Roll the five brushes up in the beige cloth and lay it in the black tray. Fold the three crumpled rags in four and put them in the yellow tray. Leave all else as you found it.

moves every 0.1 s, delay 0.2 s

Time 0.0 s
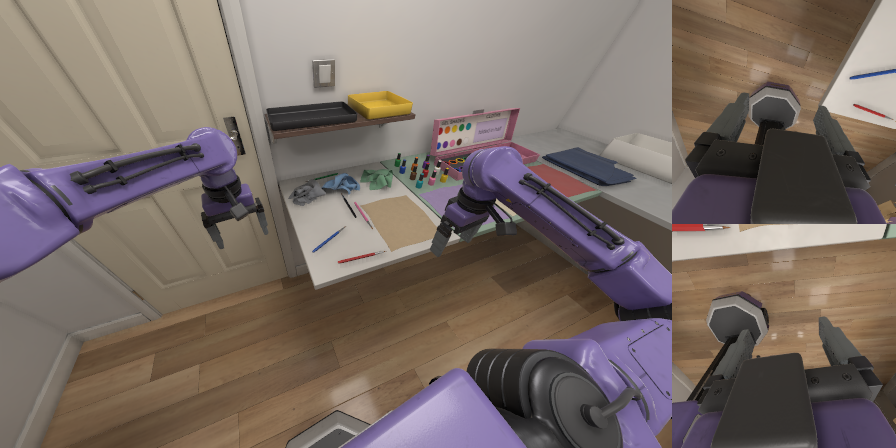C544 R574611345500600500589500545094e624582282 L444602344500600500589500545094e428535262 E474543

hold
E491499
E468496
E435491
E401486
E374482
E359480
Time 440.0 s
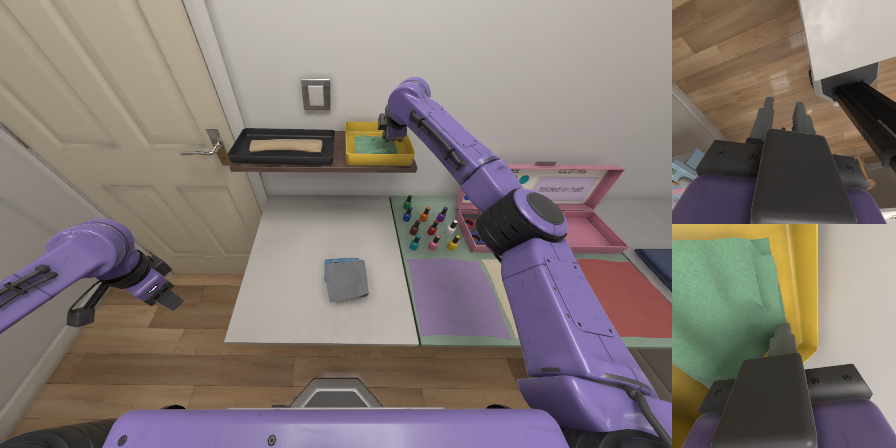C550 R541594420499574567500433574000e574570307 L406629298499600500587501451030e368577224 E500550

R501499485494499500500
R500499483493500500500
R500500482493500500500
R500501481493500500500
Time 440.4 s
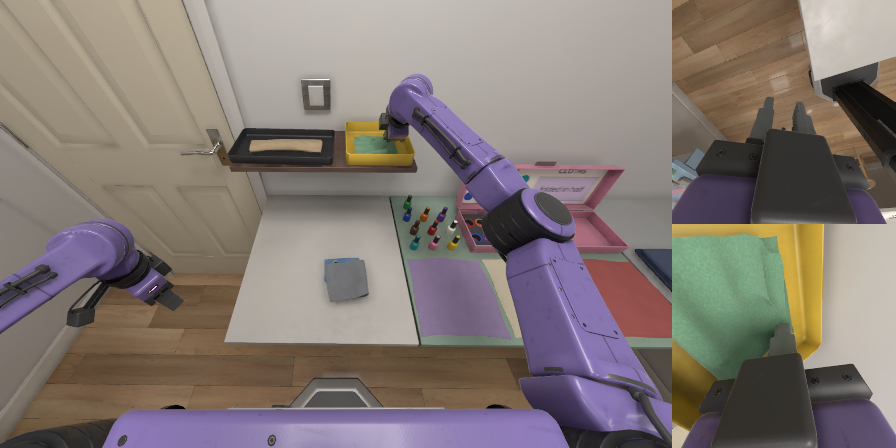C550 R542593416499577564499436577000e576569307 L406629298499600500587501451030e368577224 E500550

R501501481493500500500
R501501481492500500500
R501500482492500499500e503500499
R499501482492500500500
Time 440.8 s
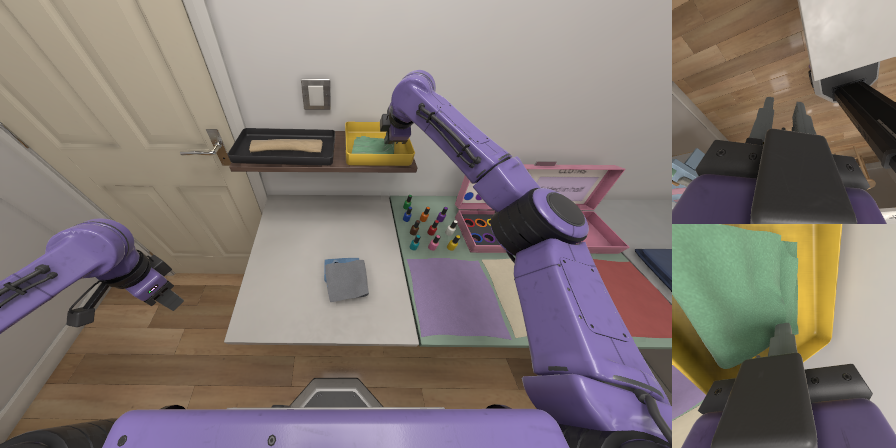C550 R542593410499582557499442582000e580568306 L406629298499600500587500451030e368577224 E500550

R499501484494500500500
R500502487495500500500
R501502490
R501501492497500500500
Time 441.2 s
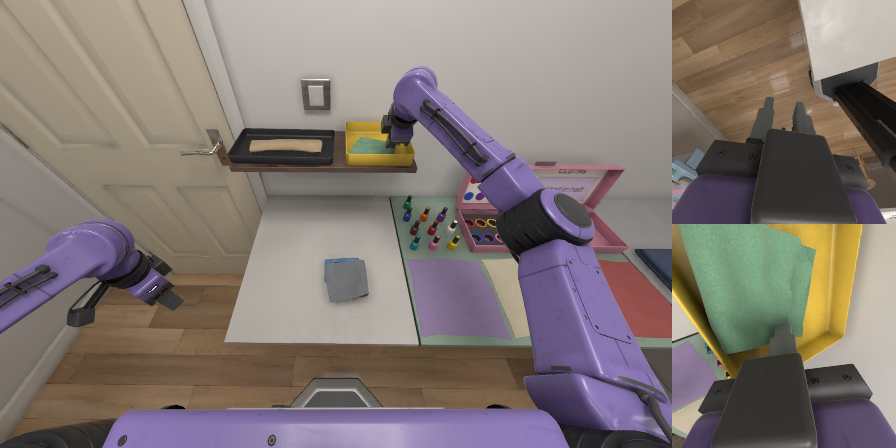C550 R541594403499587550499450587000e582568305 L406629298499600500587501451030e368577224 E500550

R500501495
hold
hold
hold
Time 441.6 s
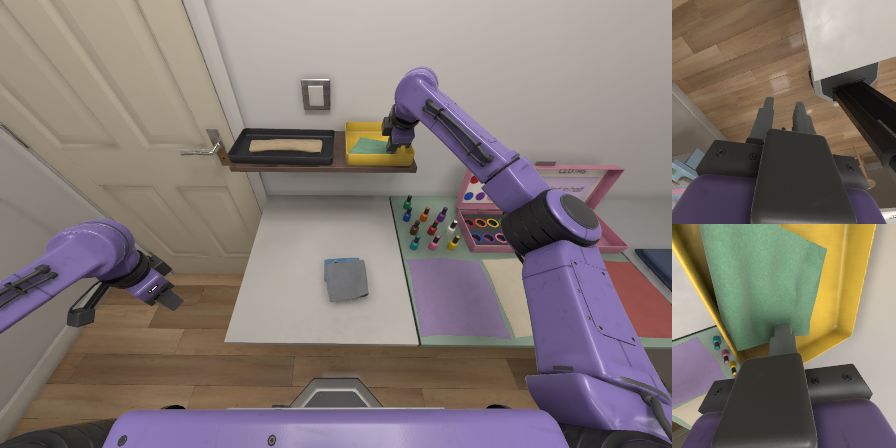C550 R542594401499588547499453588000e583568305 L406629298499600500587501451030e368577224 E500550

R500499501
R500498503501500500500
R499498506502500500500
R499498509503500500500
R500498511504500500500
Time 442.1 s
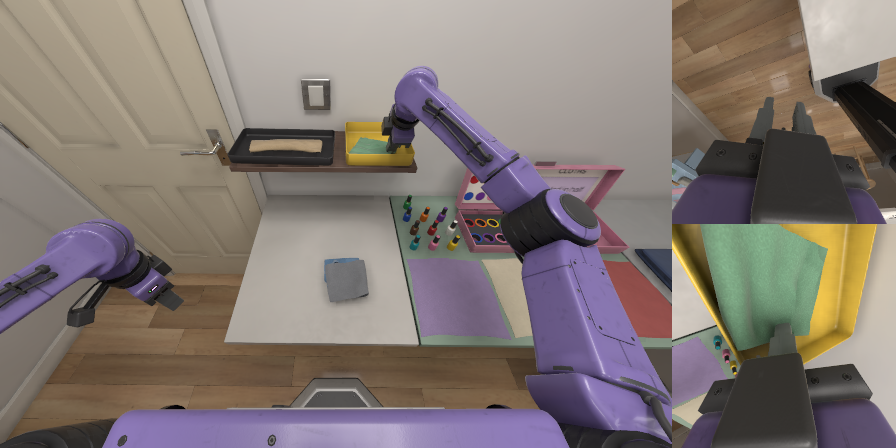C550 R542594401499588547499453588000e582568305 L406629298499600500587501451030e368577224 E500550

R501499513505500500500
R501499513505500500500
R500499513505500500500
R499499513505500500500
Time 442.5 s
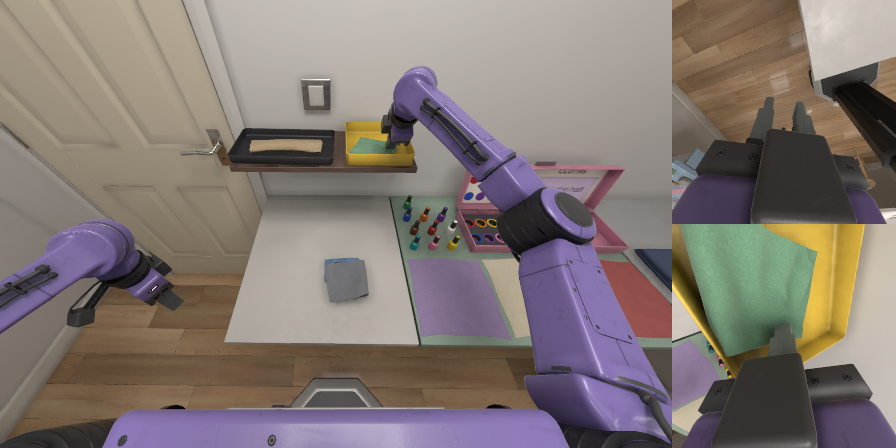C550 R542593404499586551499449586000e581568305 L406629298499600500587501451030e368577224 E500550

R499499513504500500500e491503502
R500500511503500500500
R500500509503500500500
hold
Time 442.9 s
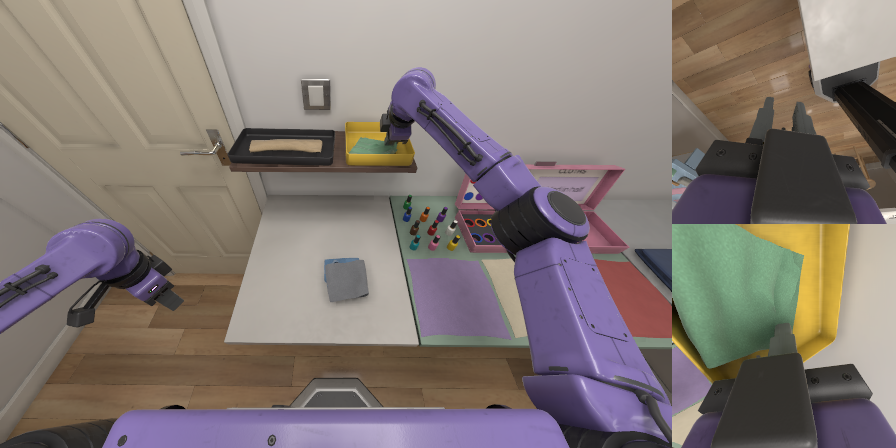C550 R541593409499583555499445583000e578568306 L406629298499600500587501451030e368577224 E500550

hold
R501500500
hold
hold
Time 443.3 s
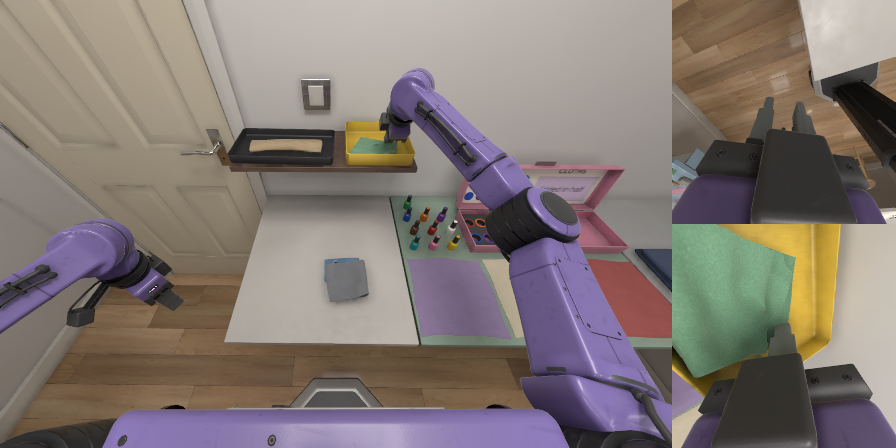C550 R541593411499582557499443582000e577569306 L406629298499600500587501451030e368577224 E500550

R500501500499500500500
R500502499498500500500
R500503499497500500500
R500504498497500500500
R500503500497500500500
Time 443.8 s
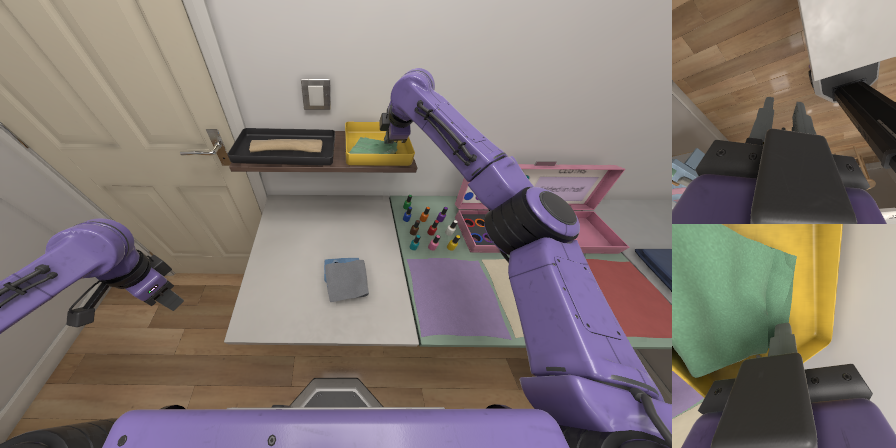C550 R542593411499583556499444583000e577568306 L406629298499600500587501451030e368577224 E500550

R500502501
R500501503500501500500
R500501505
R500500506502500500500
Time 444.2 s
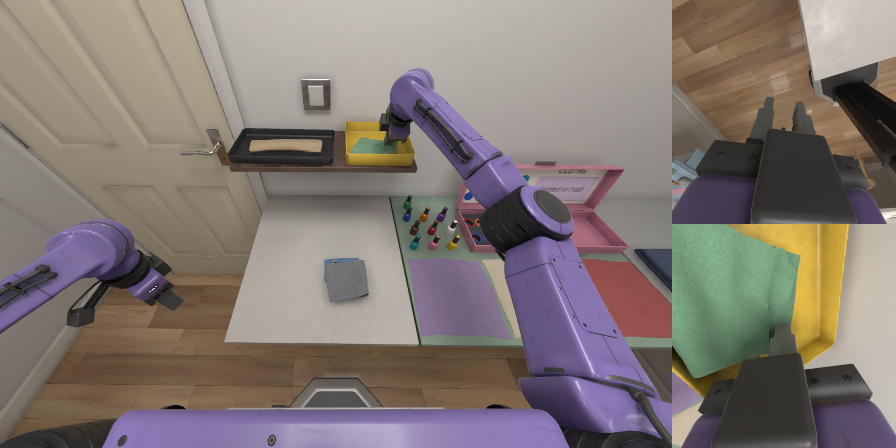C550 R542594411499584554499446584000e574568307 L406629298499600500587501451030e368577224 E500550

R500500506
R501500505
R501500504
R501500503
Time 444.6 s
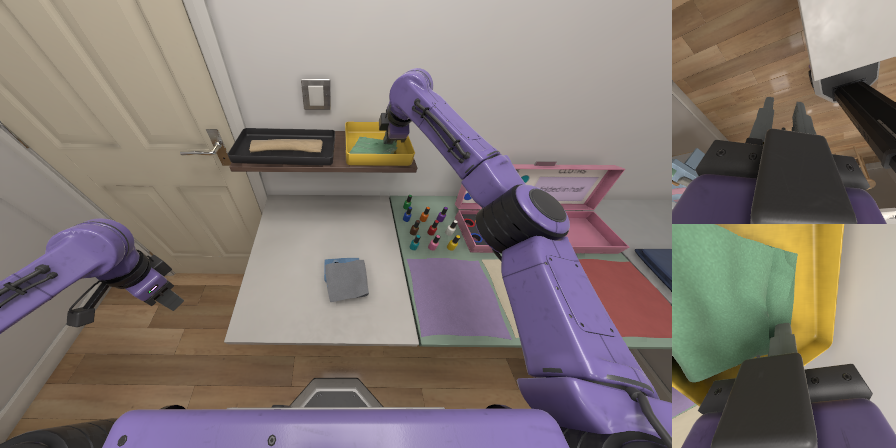C550 R541594413499583555499445583000e573568307 L406629298499600500587501451030e368577224 E500550

hold
hold
hold
R500498500
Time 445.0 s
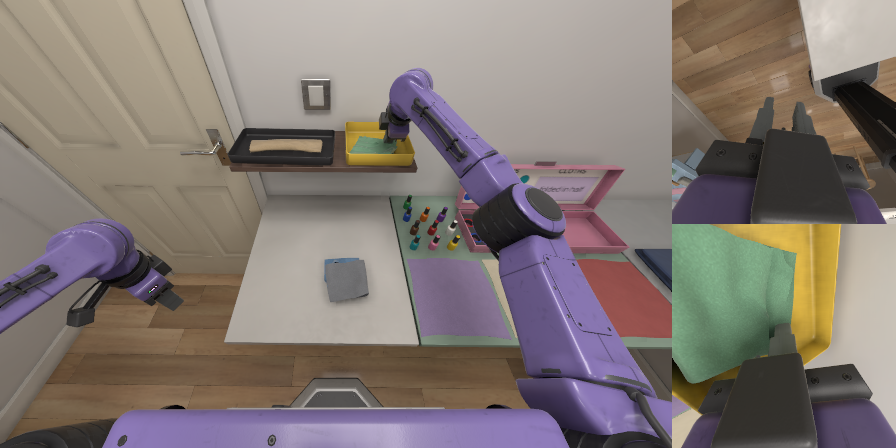C550 R542594414499583555499445583000e571567307 L406629298499600500587501451030e368577224 E500550

R499495498
R498489495498500499500
R497484491496500499500
R495480485493500500500
R493480479491500500500
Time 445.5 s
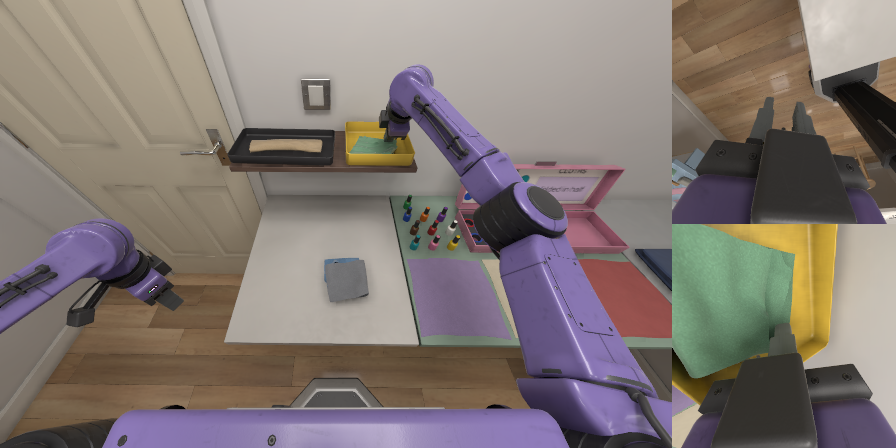C550 R541592413500584554499446584000e571567307 L406629298499600500587501451030e368577223 E500550

R492486474489500500500
R491493471488500500500
R491499470486500500500e495500500
R492501470486500500500e496500501
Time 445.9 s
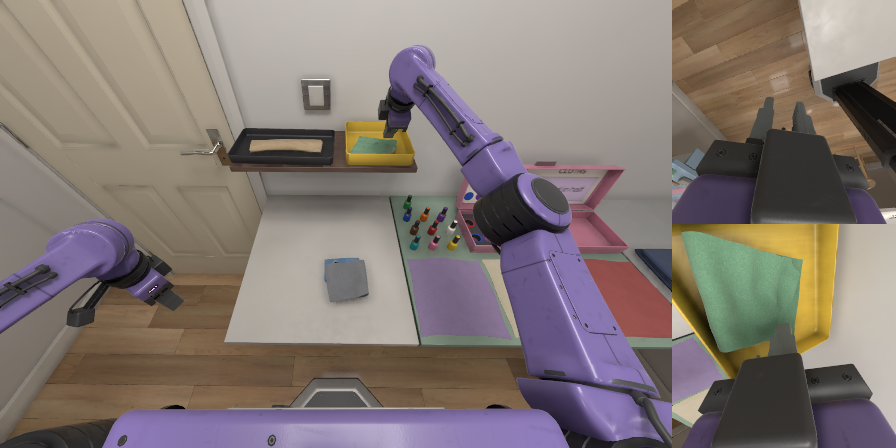C550 R539586405500590544499456590000e569562307 L406629298499600500587501451030e368577224 E500550

R493505476488500500500
R496507483492500500500
R498510489495500500500
R499511493496500500500
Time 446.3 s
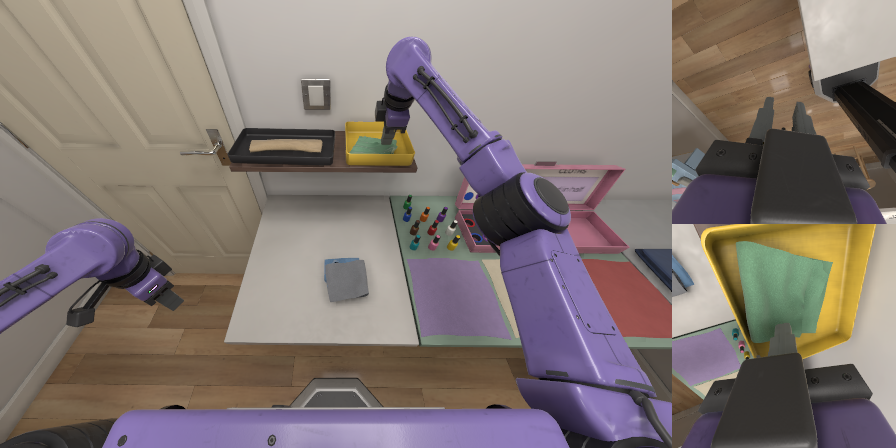C550 R536587397500595532499468595000e569562307 L406629298499600500587501451030e368577224 E500550

R500511497
R500510499
R499509501500500500500
R500507502501500500500
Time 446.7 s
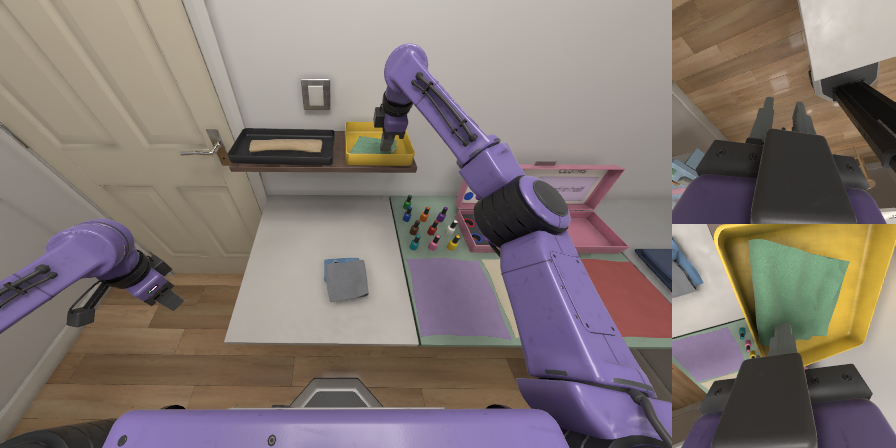C550 R536590394500596528499472596000e569563307 L406629298499600500587501451030e368577224 E500550

R501505505502500500500
R502502508503500500500
R502501509503500500500
R502500509503500500500
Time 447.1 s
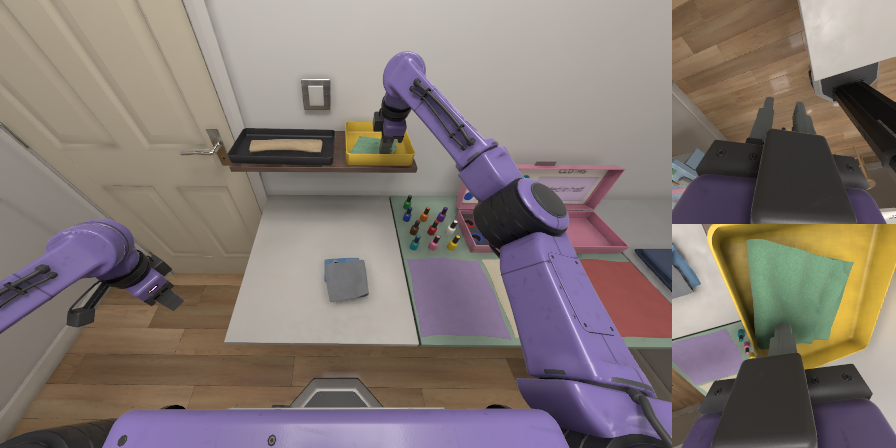C550 R536593396500596529499471596000e570565307 L406629298499600500587501451030e368577224 E500550

R501500508
R501500506502500500500
R500500504
R501500502
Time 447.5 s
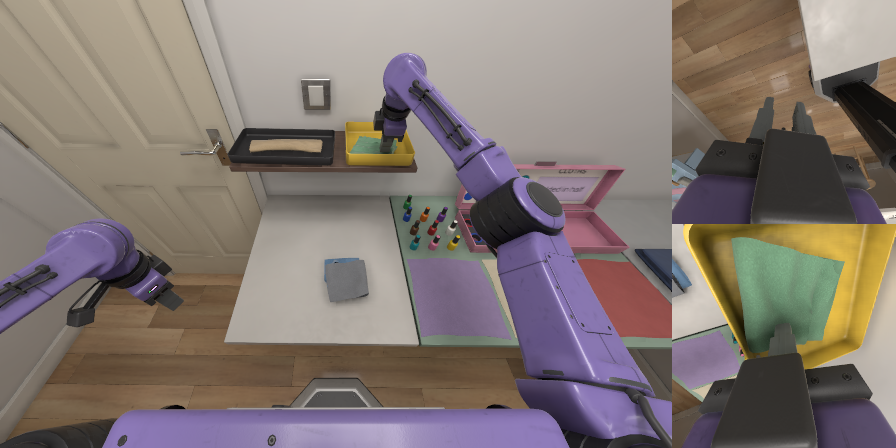C550 R536593399500595532499468595000e569564307 L406629298499600500587501451030e368577224 E500550

hold
hold
R501496500500503501500
R501492499500505502507
R501487499500510504500
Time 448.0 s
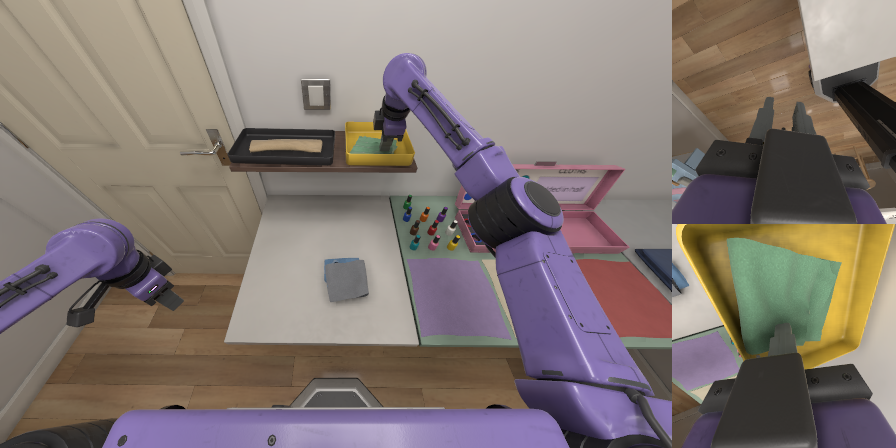C550 R536593399500594533499467594000e568564307 L406629298499600500587501451030e368577224 E500550

R501485499500514505508
R502487499500518506500
R502491499501521506504e497497501
R503494500501522506500
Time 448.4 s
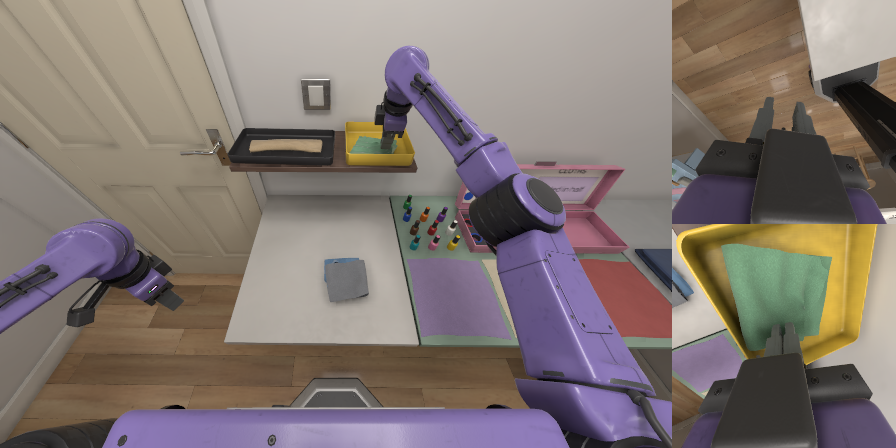C550 R537589399500594533510467594006e567562307 L406629298499600500587501451030e368577224 E500550

R503496500501522506500
R504496501500522506500
R503497500500523507505
R503497500501523506500
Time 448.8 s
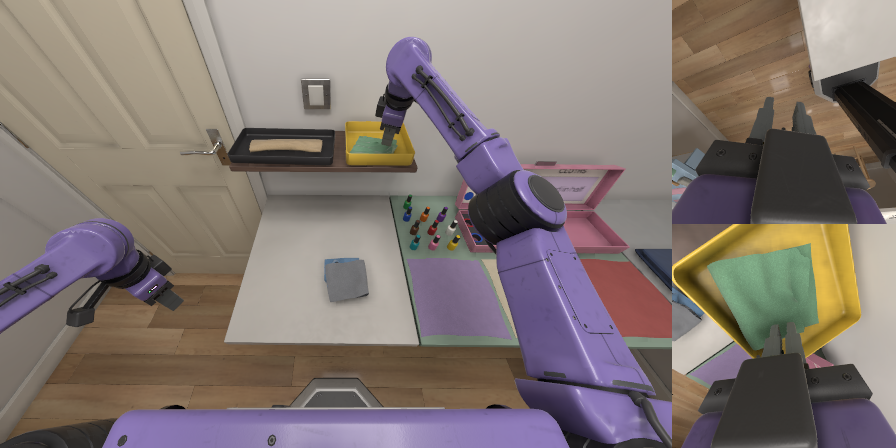C550 R538587399501594533535468588010e566561306 L406629298499600500587501451030e368577224 E500550

R503497500501522506503
R504498500501522506500
R504499500500522506503
R503499500500522506500
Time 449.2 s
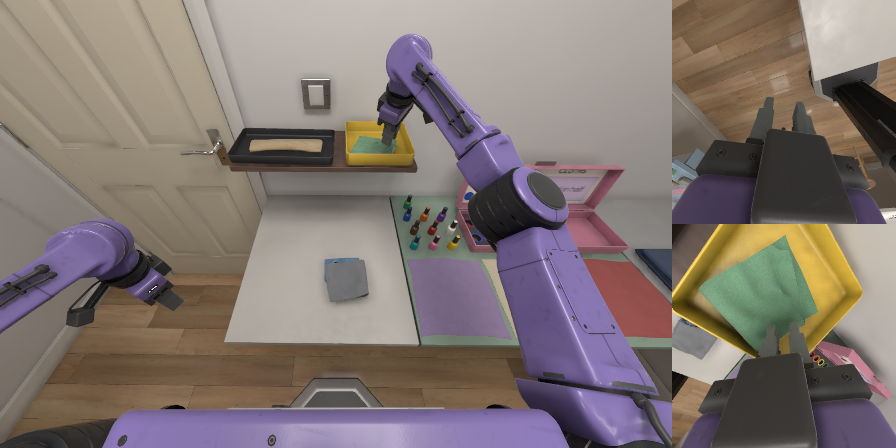C550 R539586399504594533560471575018e565559306 L406629298499600500587501451030e368577224 E500550

R502499500501522506500
R502499500501522506500e498502500
R503500500502522506505
R503501500502522506500
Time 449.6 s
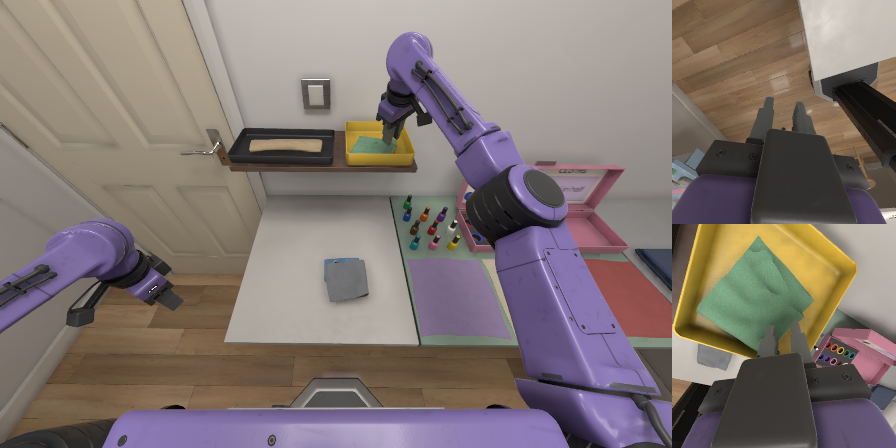C550 R540585399505594532579476556021e564558306 L406629298499600500587501451030e368577224 E500550

R503501500502522506503
R502501500501522507500
R502500500501522507500
R502500500502523506500
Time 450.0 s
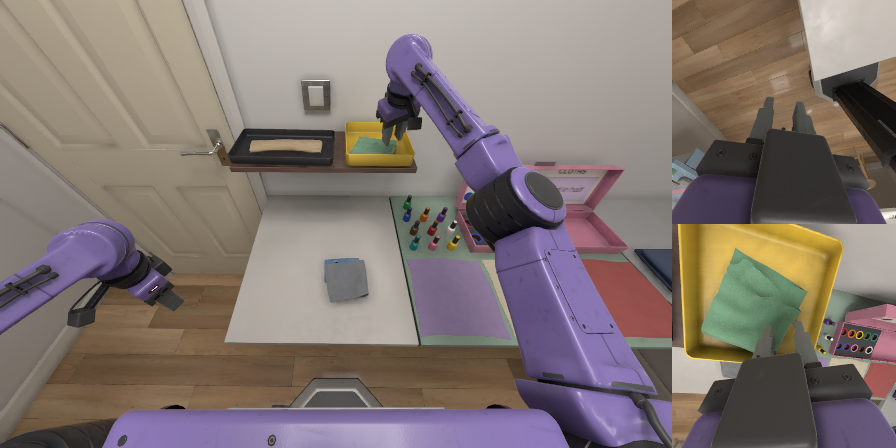C550 R541586399507594533593482532029e565559306 L406629298499600500587501451030e368577224 E500550

R503500500502523506505
R503501500502522506500
R503502500501522506503
R502502499501522506500
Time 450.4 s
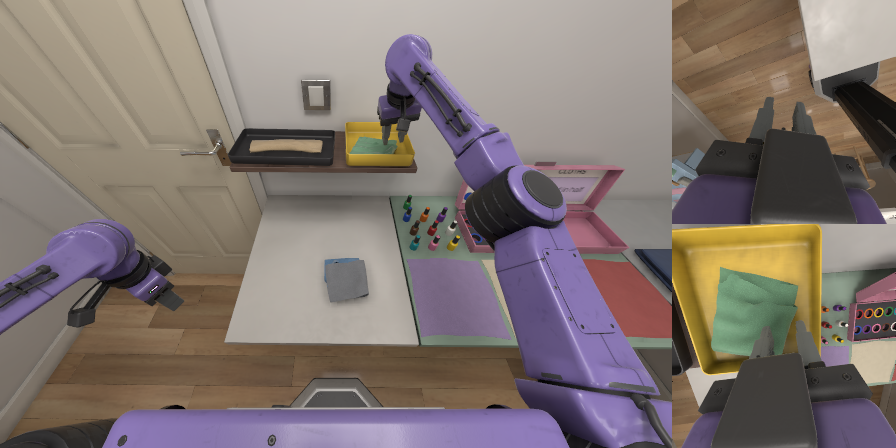C550 R541586399509594532599489505034e564559306 L406629298499600500587501451030e368577224 E500550

R502502499502522506500
R502502499502518505500
R502502500501514504500e498504500
hold
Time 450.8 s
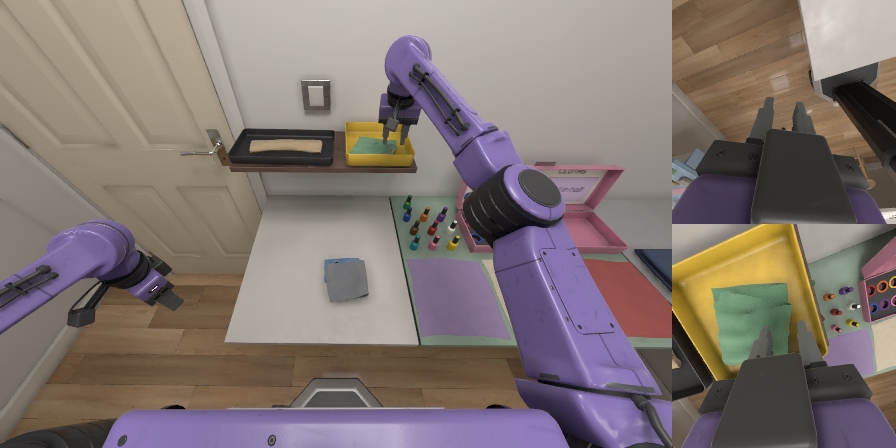C550 R542587399510594531598496479037e563558306 L406629298499600500587501451030e368577224 E500550

R500501500500504501500
hold
hold
hold
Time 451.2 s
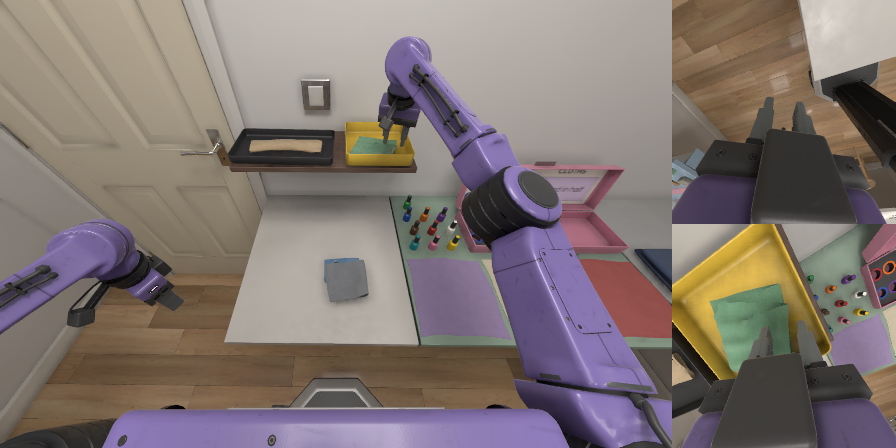C550 R543587399511595531594500467037e563559306 L406629298499600500587501451030e368577223 E500550

hold
hold
R500502499
R499505497499500501500
R499509495498500501500
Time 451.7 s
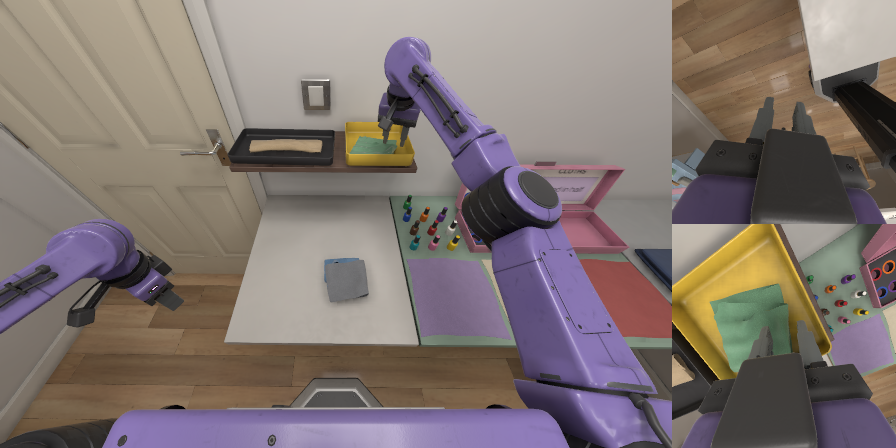C550 R543587399511594531594500466037e563559306 L406629298499600500587501451030e368577224 E500550

R498511494497499501497
R498512495497499501497
R499510497
R500509499
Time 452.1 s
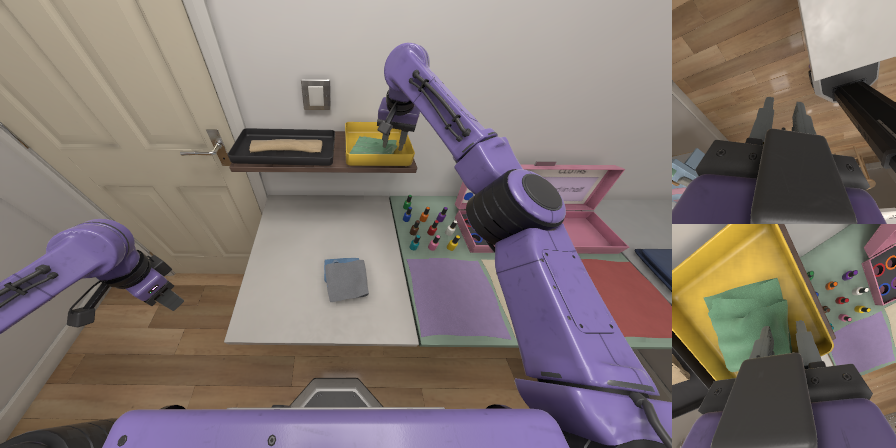C550 R542590398510595529594500467034e565560306 L406629298499600500587501451030e368577224 E500550

R500508500
R500506500
R500505500500500500496
hold
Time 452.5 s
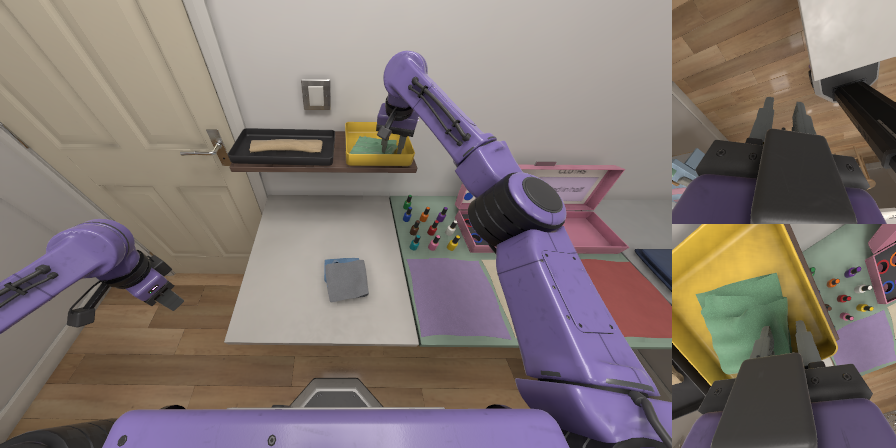C550 R542593397509596528594500467034e567562307 L406629298499600500587501451030e368577224 E500550

R499501500500500500495
R498500500
R498499501500500500495
R498499501
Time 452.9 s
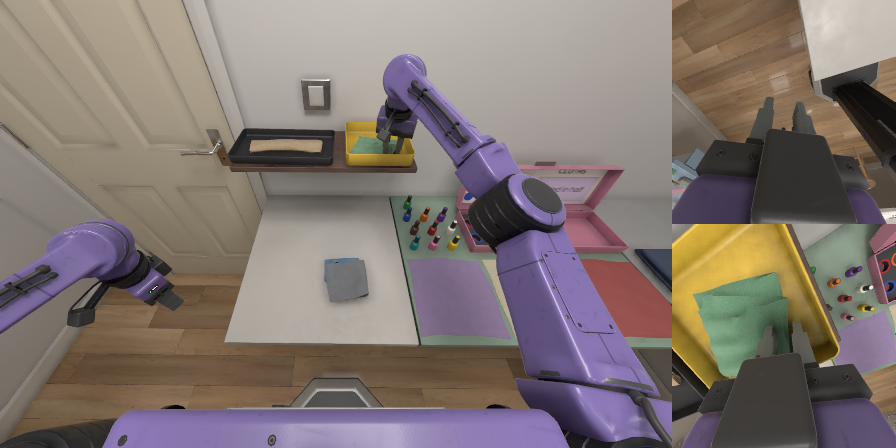C550 R542594397509596528594500467025e567563307 L406629298499600500587501451030e368577224 E500550

R498499501500500500495
hold
R499500500500500500495
R499500500
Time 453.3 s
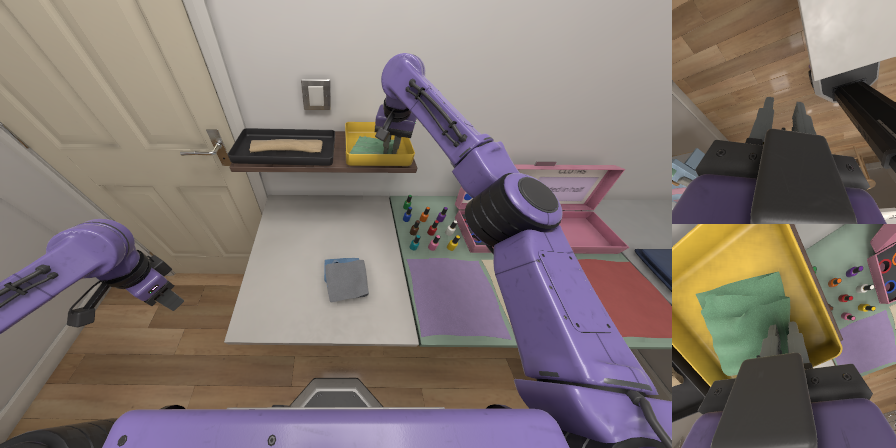C550 R541594398509596528594500467015e566562307 L406629298499600500587501451030e368577224 E500550

R498500500500500500497
R498500501
R498500501500500500497
hold
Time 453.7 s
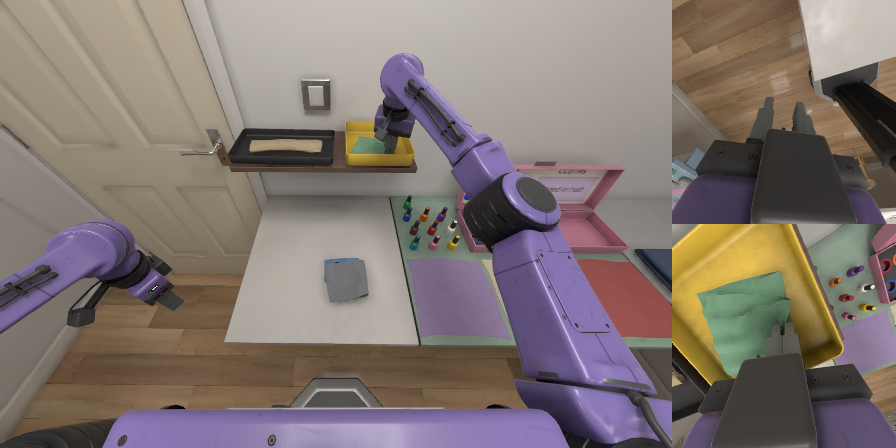C550 R540594398509596528594500467004e565562307 L406629298499600500587501451030e368577224 E500550

R498499500
hold
hold
R500500500500500500505
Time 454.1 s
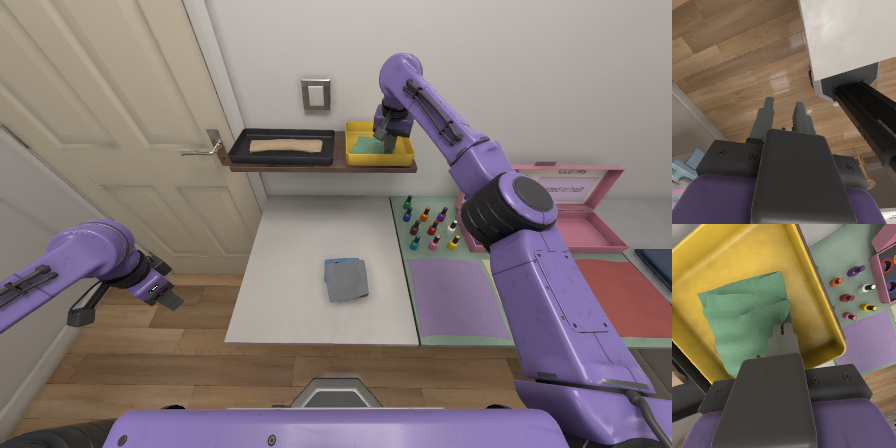C550 R540594398509596528594500467002e564562307 L406629298499600500587501451030e368577224 E500550

hold
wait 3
R501499501501499500500
R502497503502497499500
R503496506504495499500
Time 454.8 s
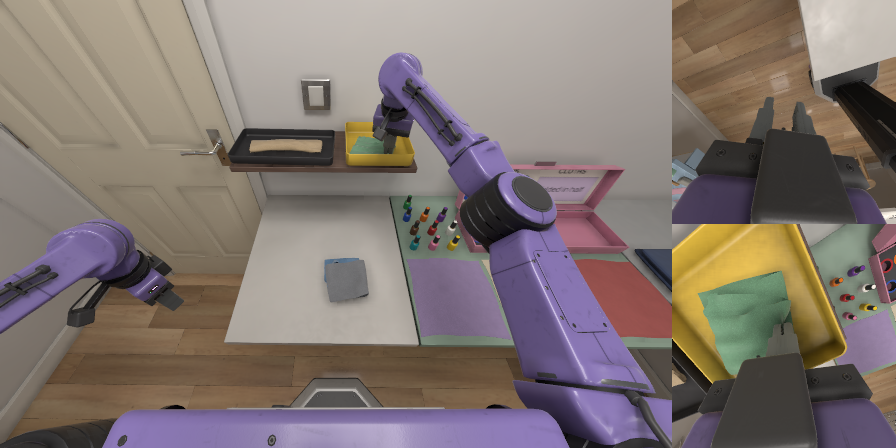C550 R540594398509596528594500467002e563562307 L406629298499600500587501451030e368577224 E500550

R503496508505494498500
R503497511507494498500
R504498513507494498500
R504499514507495498500
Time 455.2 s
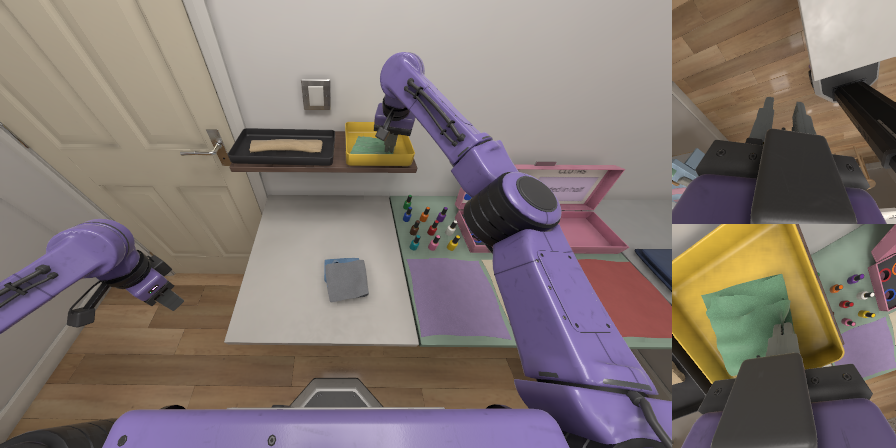C550 R540593400509594532596500472002e565562307 L406629298499600500587501451030e368577224 E500550

R503500514506496499500
R502500512505497499500
R501500509504497499500
hold
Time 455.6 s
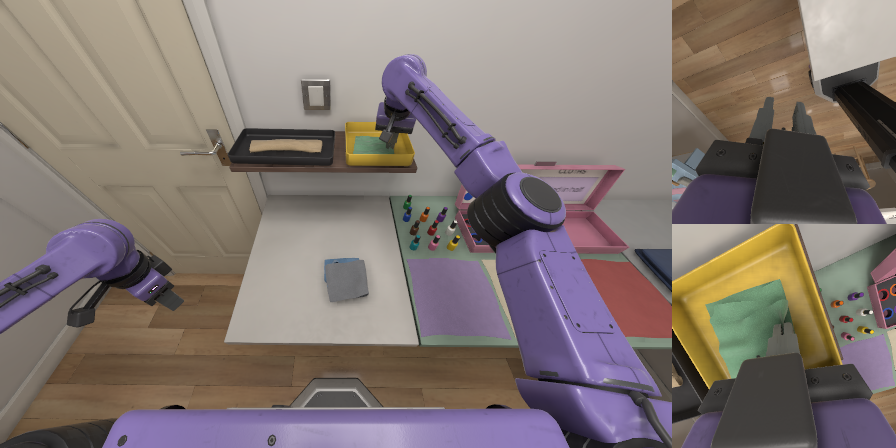C550 R542592404509591539597500478002e567562307 L406629298499600500587501451030e368577224 E500550

hold
hold
hold
R501500501
